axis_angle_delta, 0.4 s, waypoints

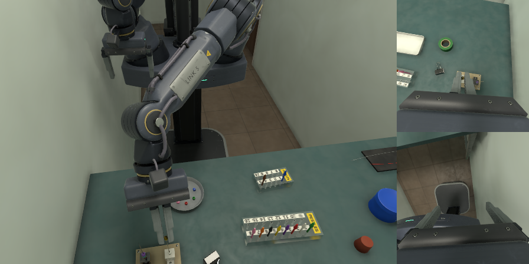R 260 -165 187, 0 0 -100, 0 -100 0, 110. L 740 -55 122, 57 9 -82, 17 -99 1, 7. Camera 936 -3 599, -70 5 -71, 7 100 0

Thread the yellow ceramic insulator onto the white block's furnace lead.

right rotation: -0.20 -0.98 0.09 0.1
left position: 0.0 0.0 -3.5; rotation: 0.75 0.65 0.08 0.1; gripper: 0.4
